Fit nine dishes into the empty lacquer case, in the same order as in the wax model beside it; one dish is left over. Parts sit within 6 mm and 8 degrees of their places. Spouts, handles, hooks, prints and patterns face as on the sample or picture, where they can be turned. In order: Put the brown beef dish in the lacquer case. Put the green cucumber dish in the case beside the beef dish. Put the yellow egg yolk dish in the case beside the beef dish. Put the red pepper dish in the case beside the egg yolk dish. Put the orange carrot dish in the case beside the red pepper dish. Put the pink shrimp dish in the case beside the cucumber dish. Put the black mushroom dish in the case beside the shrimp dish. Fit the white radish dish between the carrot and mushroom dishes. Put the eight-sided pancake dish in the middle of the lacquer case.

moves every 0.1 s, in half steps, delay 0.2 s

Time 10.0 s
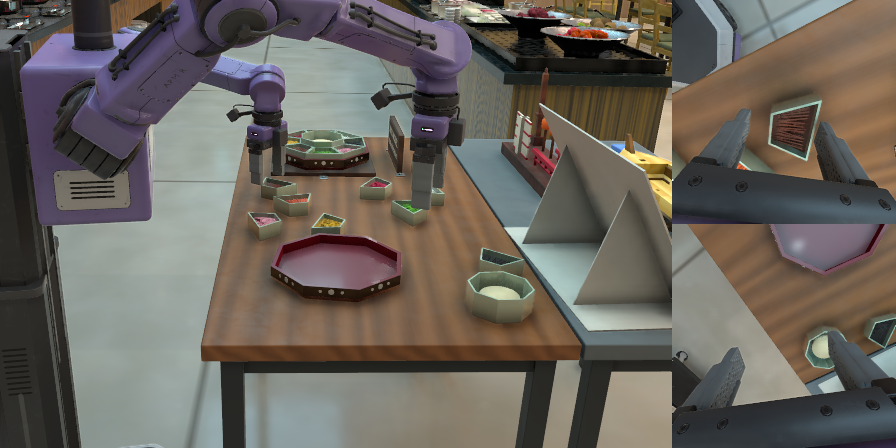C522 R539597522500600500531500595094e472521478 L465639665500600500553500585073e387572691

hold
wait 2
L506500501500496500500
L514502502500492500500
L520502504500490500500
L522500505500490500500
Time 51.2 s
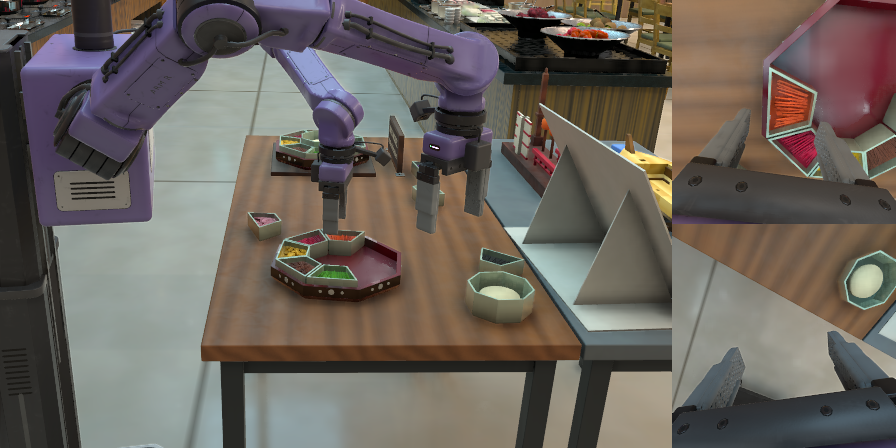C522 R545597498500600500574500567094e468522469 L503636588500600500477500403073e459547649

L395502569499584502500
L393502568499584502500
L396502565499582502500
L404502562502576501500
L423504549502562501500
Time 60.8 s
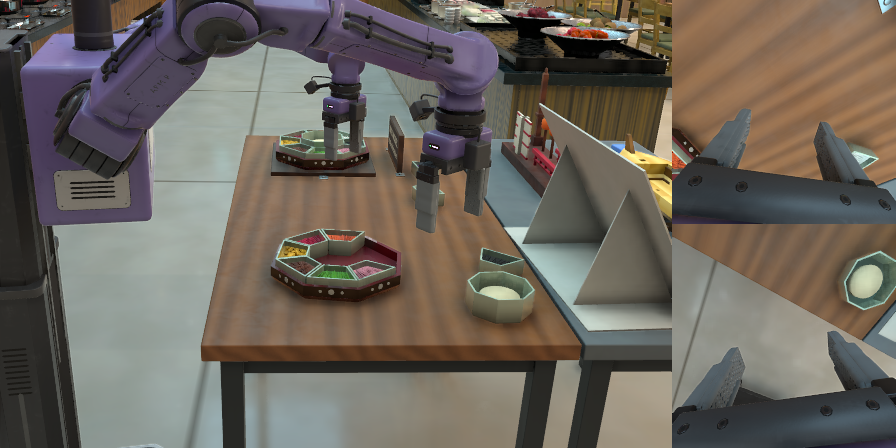C522 R544597498500600500574500567094e468522469 L508620654500600499563500578072e432544678

L499498517
hold
hold
L500500500500500500500
hold
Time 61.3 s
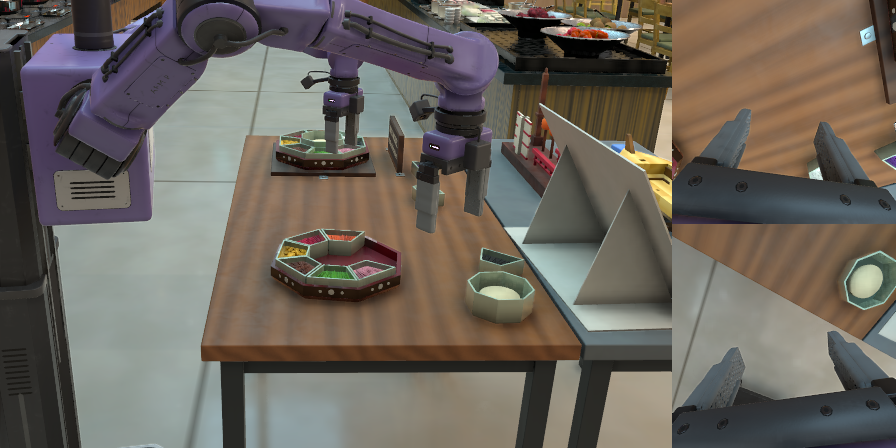C522 R545597498500600500574500567094e468522469 L508619661500600500553500585072e428544680

B500500495
B500500485
B500500472
R500502496500502500500 L502498496 B500500460
L502498494 B500500450
R498500495 B500500440
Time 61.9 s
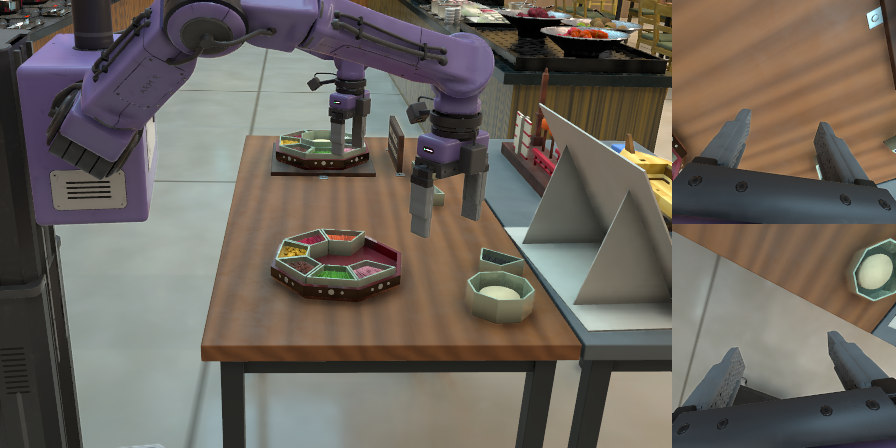C522 R542597491500600500578500563094e465522466 L512620656500600500557500582072e433544679

B500500432
L501500498 B500500425
R499500498 B500500420
B500500416
B500500414
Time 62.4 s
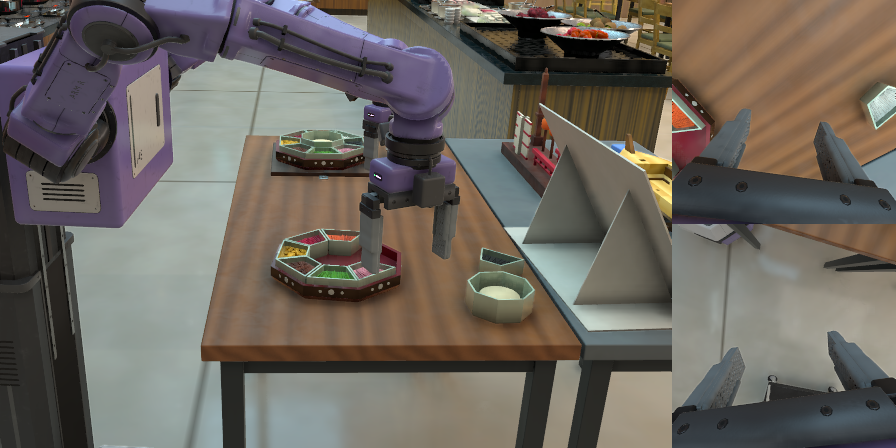C522 R523597459500600500590500544094e445522453 L532619626500600500574500567072e458544667

B500500413
B500500414
B500500416
B500500421
B500500427
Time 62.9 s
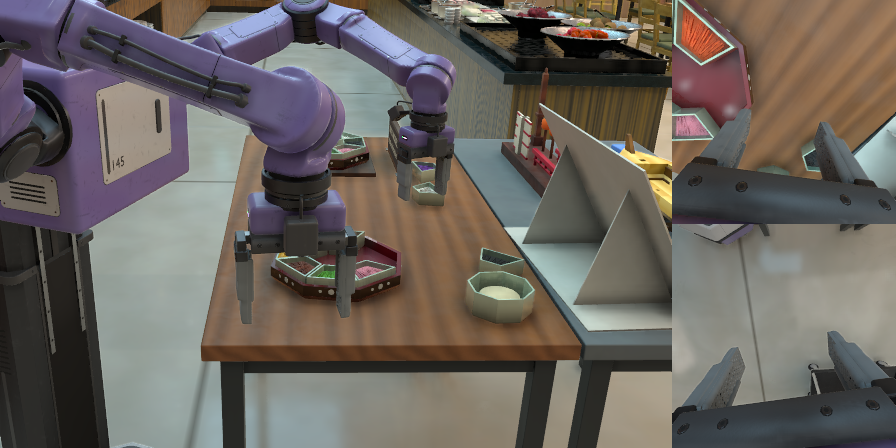C522 R489597424500600500599500515094e412522442 L546619581500600500591500542072e487544643

B500500434
B500500442
B500500452
R501500502 L499500503 B500500464
R503500503 B500500475
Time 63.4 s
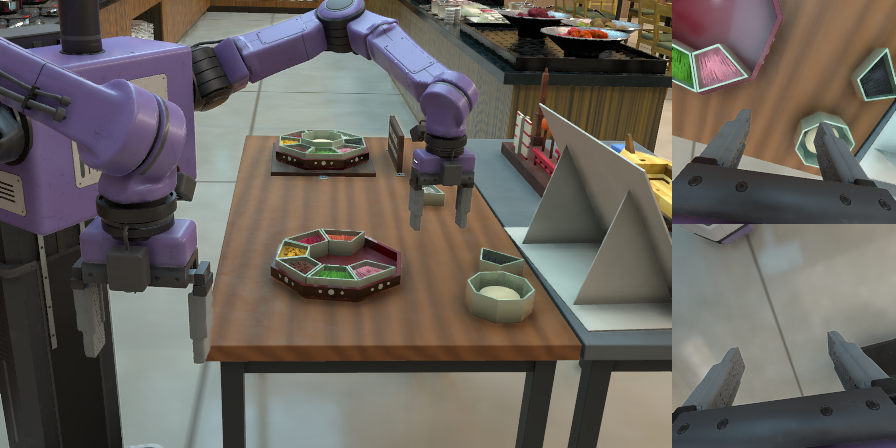C522 R456597405500600500600500492094e384522440 L548619545500600500598500520072e506544617

L500500504 B500500487
R506498504 L503500505
R504498503
hold
hold
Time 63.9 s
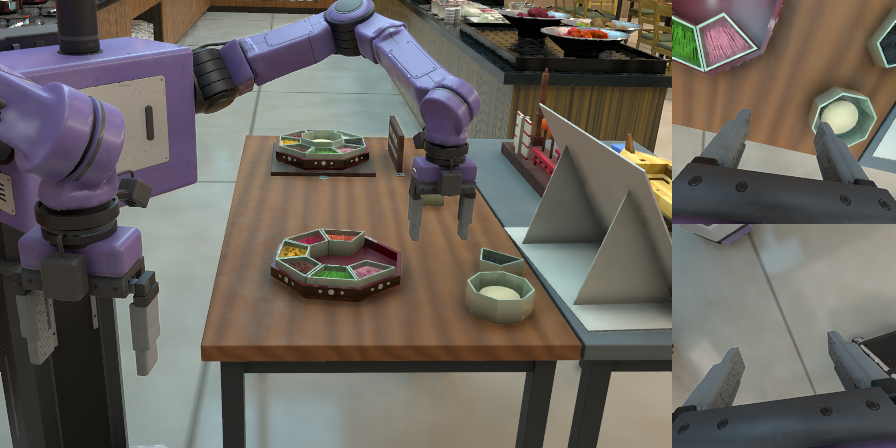C522 R447597402500600500599500486094e375522441 L547619536500600500599500514072e510544608

hold
L509504509500494500500
L521510521500486500500
L543522544500470500500
L561530562500458500500
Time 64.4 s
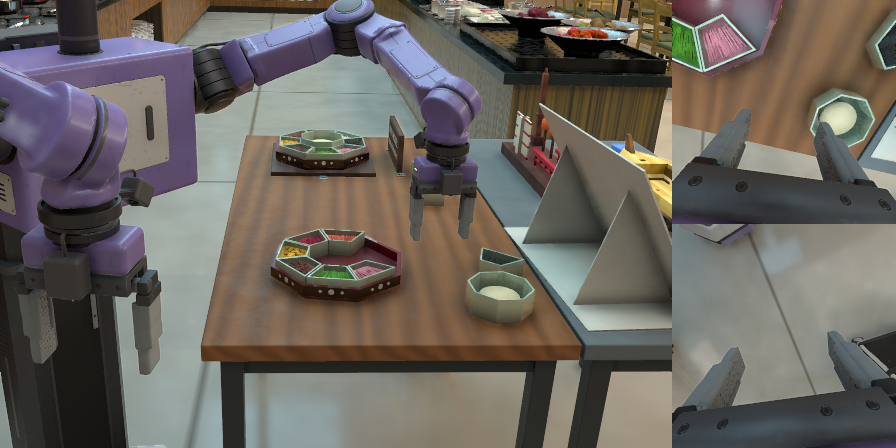C522 R447597402500600500599500486094e375522441 L548620536500600500599500516072e510545609

L577538578500446500500
L585542586500440500500
L590544590500438500500
L590544590500438500500
L587542585502440499500
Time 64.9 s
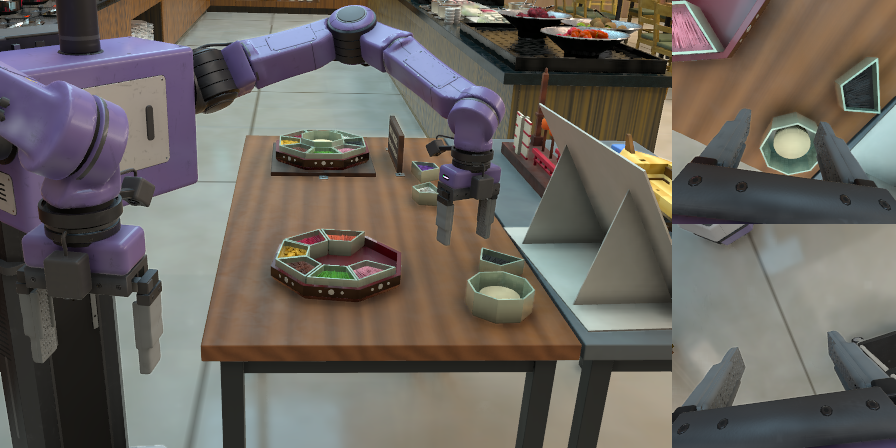C522 R447597402500600500599500486094e375522441 L562627550500600500588500548072e511549613

L580538579501444497500
L563530563501456497500
L546520545499470498500
L525510524500484500500
hold
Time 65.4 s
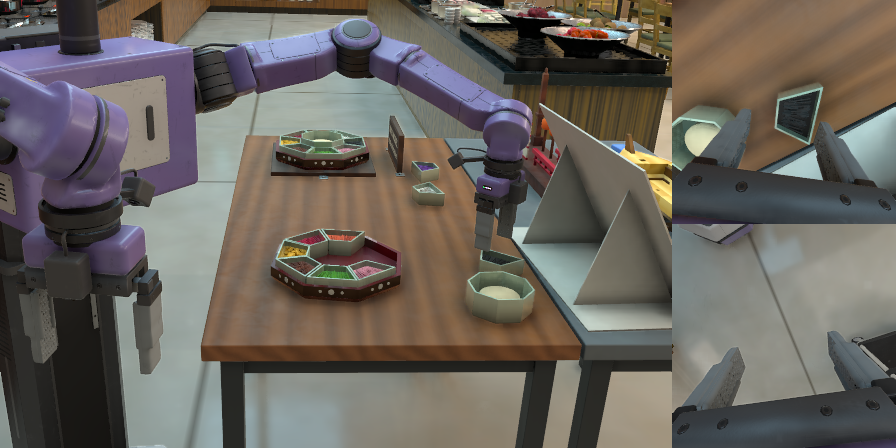C522 R447597402500600500599500486094e375522441 L578635567500600500563500578072e512555613

hold
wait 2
L500500500
L500514500
L499536498
L499554498499500498500
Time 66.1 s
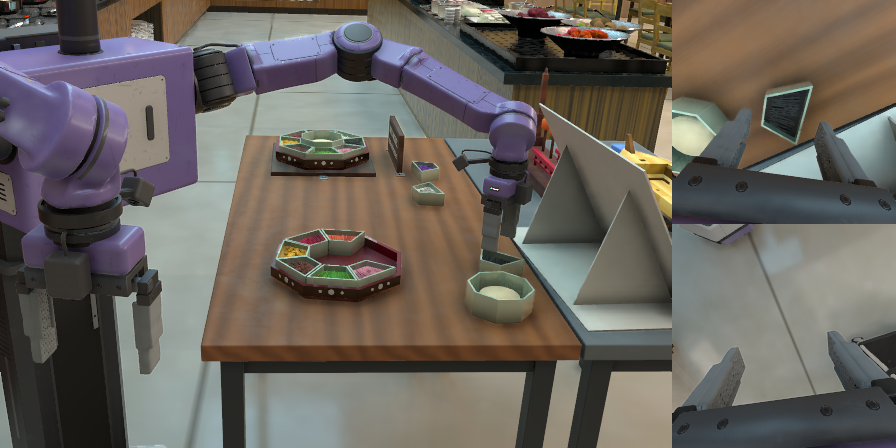C522 R447597402500600500599500486094e375522441 L581636569500600500559500581072e513557612

L500554500
L500540500
L500522500
L499510498500500500500
hold
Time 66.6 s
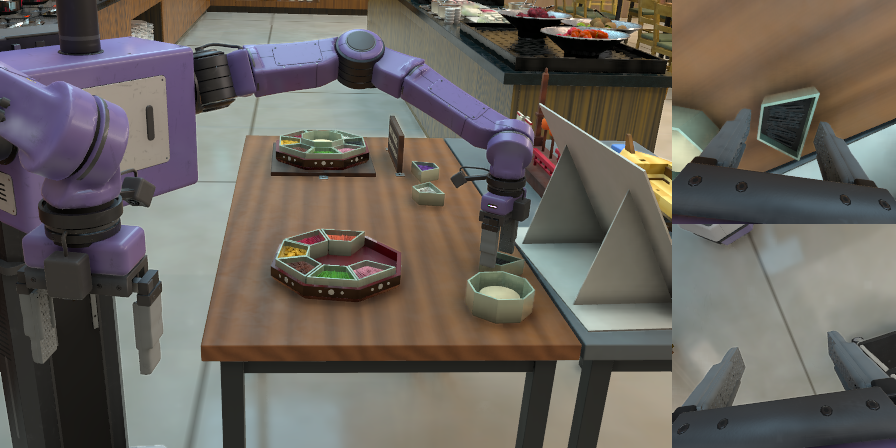C522 R447597402500600500599500486094e375522441 L581644569500600500559500581072e514560611

hold
hold
L501500502500500500468
hold
hold
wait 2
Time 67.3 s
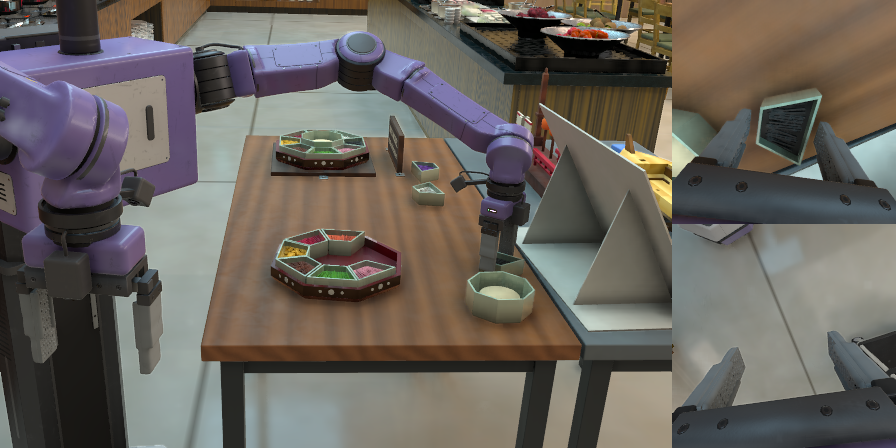C522 R447597402500600500599500486094e375522441 L581646569500600500559500581072e514561610

hold
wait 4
L498490501
L496478500
L486458498500506500500
L469448495500516500500
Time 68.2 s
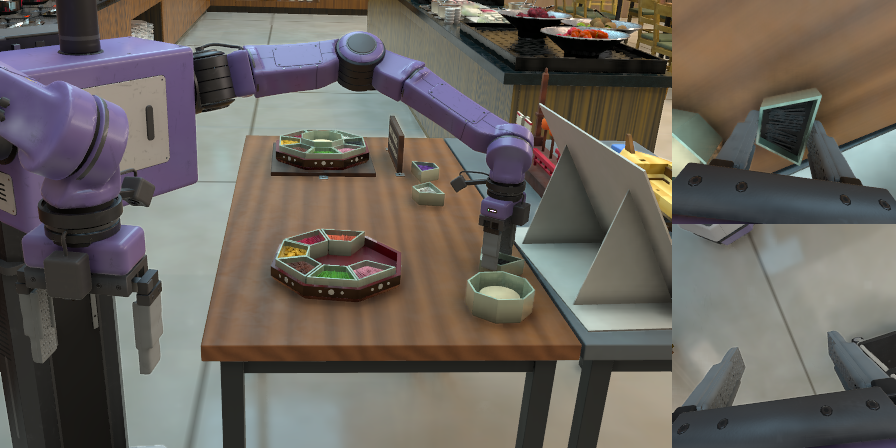C522 R447597402500600500599500486094e375522441 L581646569500600500559500581054e514561610

L439448494500532500500
L411460494500546500500
L387472492500558500500
L376480491500566500500
L370484489501568502500
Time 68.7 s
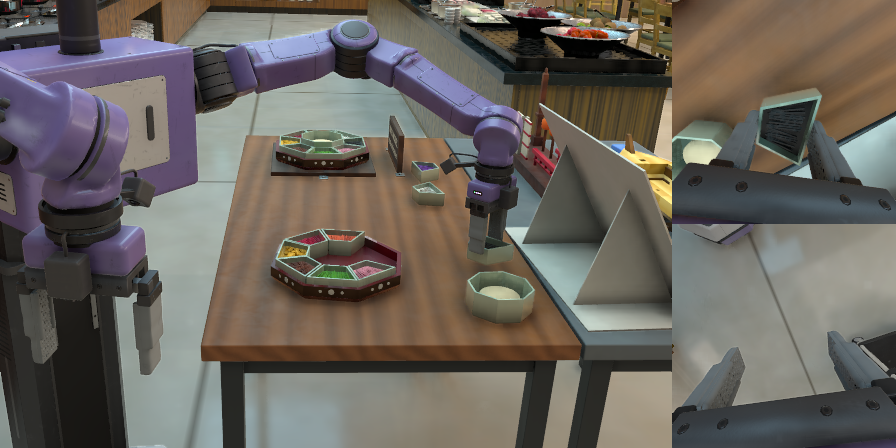C522 R447597402500600500599500486094e375522441 L573637568501600500570500571054e510556619

L368486488501570502500
L369486490501568502500
L369486490501568502500
L378490490501564502500
L391494490501558502500
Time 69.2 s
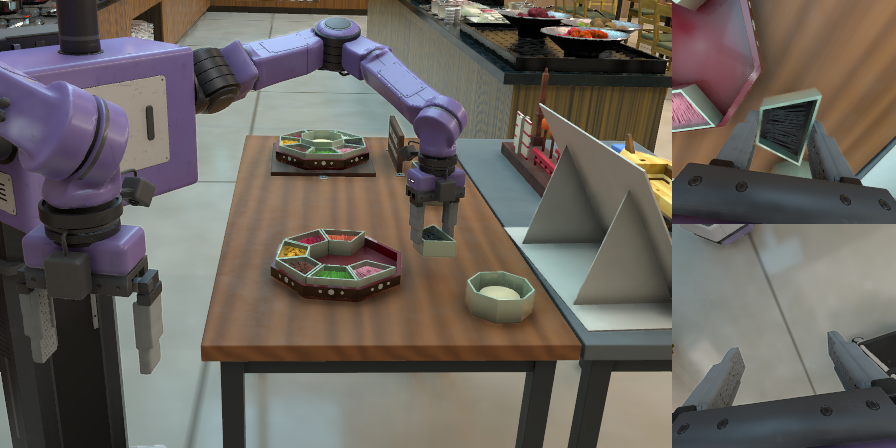C522 R447597402500600500599500486094e375522441 L546633566501600500595499531054e502557635

L420500494500544500500
L447502496500528500500
L473504500
hold
hold
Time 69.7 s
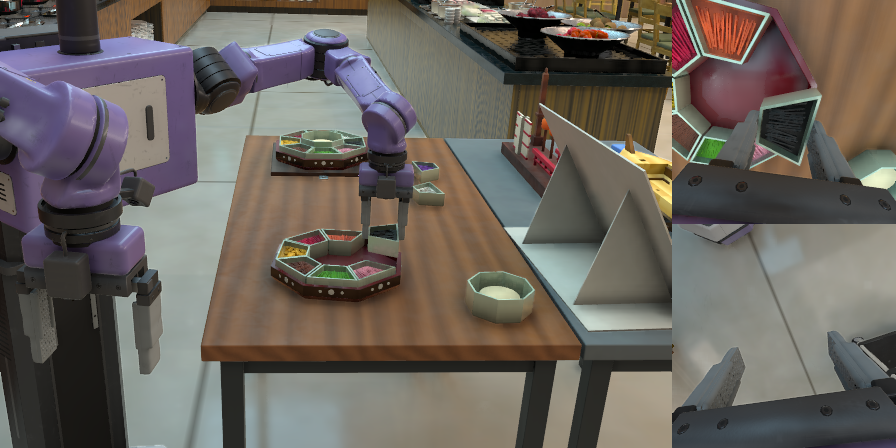C522 R447597402500600500599500486094e375522441 L526632564501600500600499493054e497564643

hold
hold
L499512498500502500500
L501528497
L501542497
L504546498
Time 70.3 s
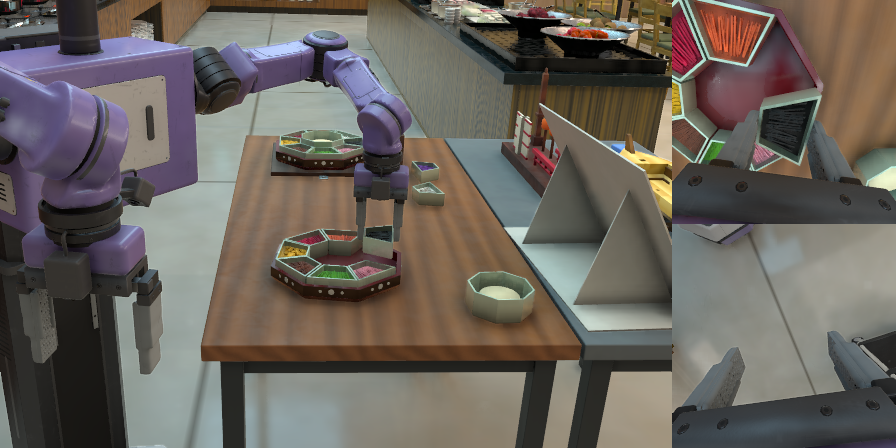C522 R447597402500600500599500486094e375522441 L524633564501600500600499491054e497564643

L508540494
L514532491
L511520490
L506512495
hold
